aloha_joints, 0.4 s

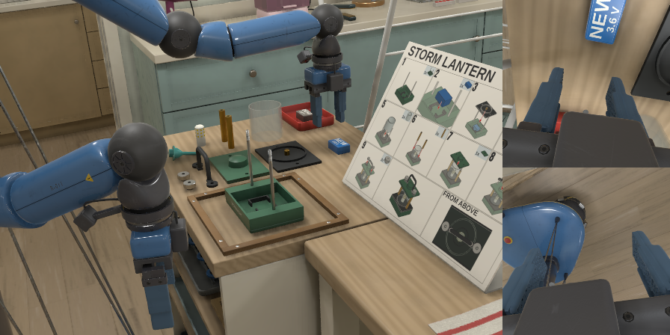R joints 27 -13 128 0 -114 -27, 312 -334 31, 1 -1 -100, 0 -100 1, 94. L joints 4 45 50 0 -96 -79, 681 259 57, 0 0 -100, -97 -26 0, 48. Torso joints 712. Base. Camera 404 -1068 539, 6 91 -40, 99 -10 -8
[0.071, 0.790, 0.875, -0.002, -1.669, -1.380, 0.51, 0.473, -0.228, 2.233, 0.000, -1.994, -0.475, 1.00, 0.712, 0.000, 0.000, 0.000]

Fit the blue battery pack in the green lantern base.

[-0.027, 0.823, 0.808, -0.002, -1.624, -1.289, 0.51, 0.471, -0.229, 2.235, 0.000, -1.994, -0.474, 1.00, 0.712, 0.000, 0.000, 0.000]
